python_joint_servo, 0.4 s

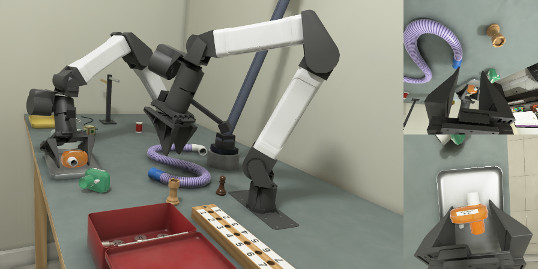R joints 21 38 87 48 63 101, 442 -32 19, -6 47 -88, 98 19 3, 75. L joints 40 -21 126 56 89 -19, 236 167 105, 25 -23 -94, 85 52 10, 46. Camera 523 897 329, -43 -88 -22, -90 42 10
right.servo_j([0.360, 0.666, 1.513, 0.842, 1.091, 1.764])
right.gripper.move(0.075)
left.servo_j([0.701, -0.375, 2.191, 0.974, 1.554, -0.333])
left.gripper.move(0.046)

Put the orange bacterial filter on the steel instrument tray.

right.servo_j([0.365, 0.557, 1.491, 0.945, 1.166, 1.787])
